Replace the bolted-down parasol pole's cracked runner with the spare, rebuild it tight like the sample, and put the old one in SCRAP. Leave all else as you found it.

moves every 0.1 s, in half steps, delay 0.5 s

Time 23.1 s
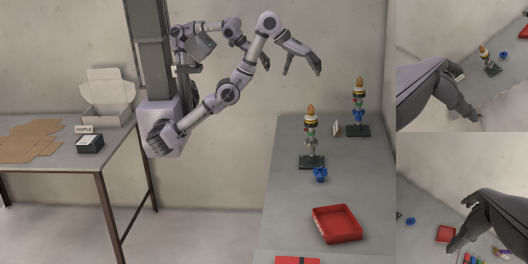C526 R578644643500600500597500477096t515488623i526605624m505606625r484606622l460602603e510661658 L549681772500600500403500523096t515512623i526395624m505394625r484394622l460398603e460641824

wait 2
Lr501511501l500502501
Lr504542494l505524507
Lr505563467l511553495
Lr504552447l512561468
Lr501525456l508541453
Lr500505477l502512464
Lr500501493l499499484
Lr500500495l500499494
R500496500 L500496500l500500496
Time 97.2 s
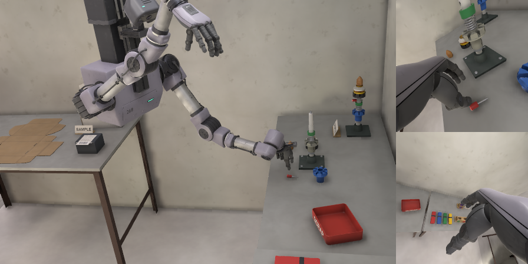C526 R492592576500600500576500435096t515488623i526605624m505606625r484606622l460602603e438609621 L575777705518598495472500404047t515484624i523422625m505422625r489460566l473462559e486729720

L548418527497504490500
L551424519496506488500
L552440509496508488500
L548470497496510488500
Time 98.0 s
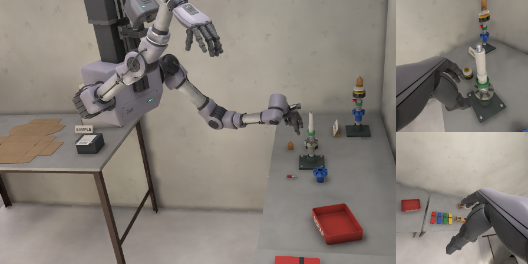C526 R492592576500600500576500435096t515488623i526605624m505606625r484606622l460602603e438609621 L592743724532594490468500405050t515485624i523421625m505421625r489460566l473462559e498724738

L509528495t500495500i500505500m500505500
L506516499t500496500i500505500m500505500
L502506500t500496500i500505500m500505500
Lt500496500i500505500m500505500
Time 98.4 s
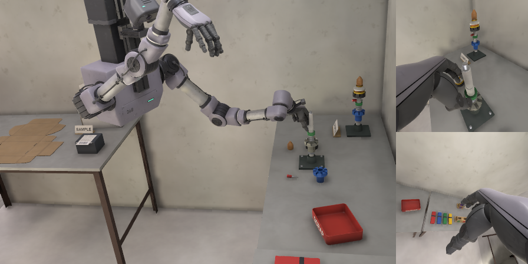C526 R492592576500600500576500435096t515488623i526605624m505606625r484606622l460602603e438609621 L601742723537592485461500408049t515485624i523421625m505421625r489460566l473462559e501721738

Lt500501500i500505500m500505500
Li500499500m500505500
Lt500496499i500501499m500501499
Lt501489498i500502499m500501499r500499498l500500498
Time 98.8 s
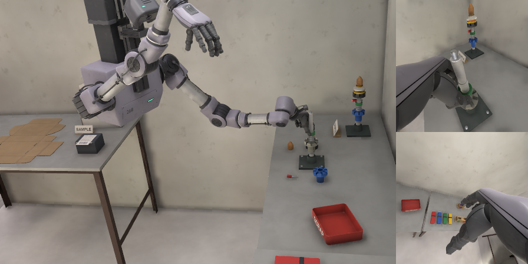C526 R492592576500600500576500435096t515488623i526605624m505606625r484606622l460602603e438609621 L603748722537591484461500408035t515478624i523427625m505428625r489460566l473462559e500721736

Lt501491499m500500499r500500497
Lt500495499i500502500l500500497
Li500503500m500502499r500500497
Lt500495499m500503499l500500498
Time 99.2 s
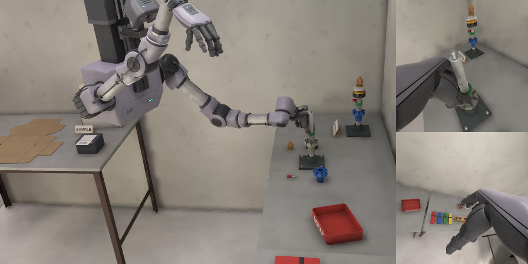C526 R492592576500600500576500435096t515488623i526605624m505606625r484606622l460602603e438609621 L603748722537591484461500408031t515479625i522431625m505433626r489460566l473462559e500721736

Lr500499498l500499498
Lr500499498
hold
Lt501494499l500499499
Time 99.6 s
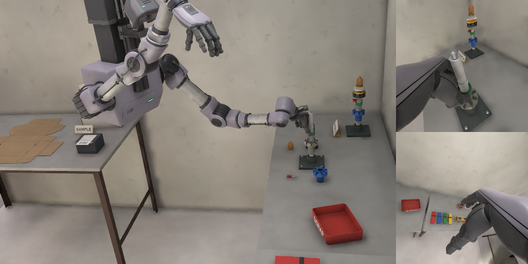C526 R492592576500600500576500435096t515488623i526605624m505606625r484606622l460602603e438609621 L603748722537591484461500408030t515476624i523430625m505432625r489460563l473462557e500721736

Lr500499499
L500492500
L500472500l500500499
L500448500i500504499r500500499
L502434500
L500428502t501493499
L500428500
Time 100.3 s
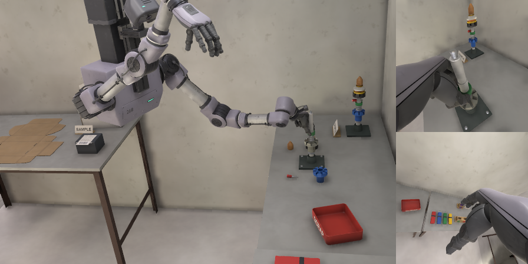C526 R492592576500600500576500435096t515488623i526605624m505606625r484606622l460602603e438609621 L603748722537591484461500408030t515476624i522431625m505432625r488459559l473461554e500721736

L500428500
L500428500r500500499l500500499
L498430500
L494434499
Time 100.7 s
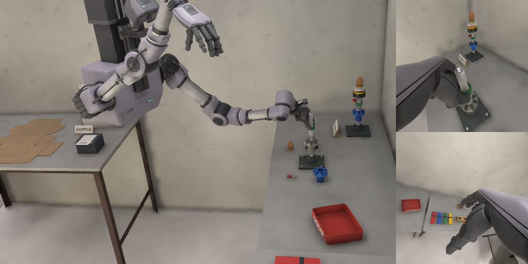C526 R492592576500600500576500435096t515488623i526605624m505606625r484606622l460602603e438609621 L603739722538591484461500408029t515476624i522431625m505432625r488458558l473461553e503719736

L479458497
L461496494
L444536490
L436566489500500502500
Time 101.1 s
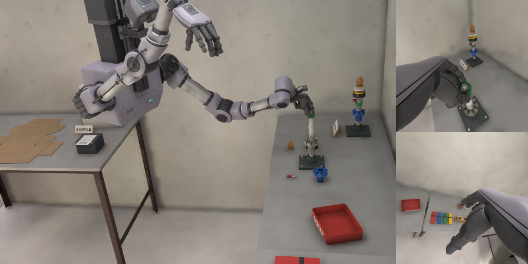C526 R492592576500600500576500435096t515488623i526605624m505606625r484606622l460602603e438609621 L603723722537591484461500408029t515476624i522431625m505432625r488458558l472461553e507715735

L436584491
L440592490
L444594490
L448596491
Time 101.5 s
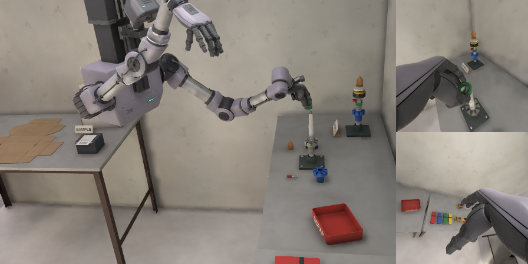C526 R492592576500600500576500435096t515488623i526605624m505606625r484606622l460602603e438609621 L599714721538591484461500408029t515476624i522431625m505432625r488458557l472461552e508714735

L452598493
L456600492
L459600494
L463602493
